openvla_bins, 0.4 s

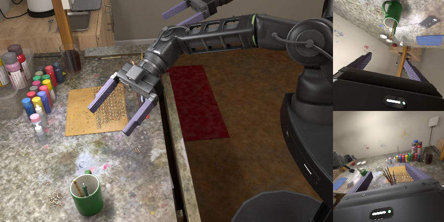R 19 -304 1043, -86 50 -6, -37 -55 75, 110. L -137 18 746, -59 77 -25, 78 45 -44, 110. Camera 783, -1 -76 -65

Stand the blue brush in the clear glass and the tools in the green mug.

done
